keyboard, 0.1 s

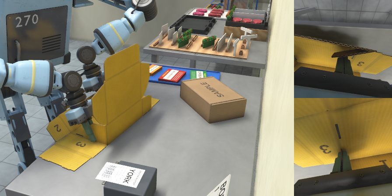R -172 641 1000, 38 90 -20, 46 0 89, 3. L -154 622 1215, 35 92 -18, 50 -2 87, 0. Base. Camera 659, 1 44 90, 100 -2 0

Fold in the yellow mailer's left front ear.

L> d20 r3 w8 k1 z40
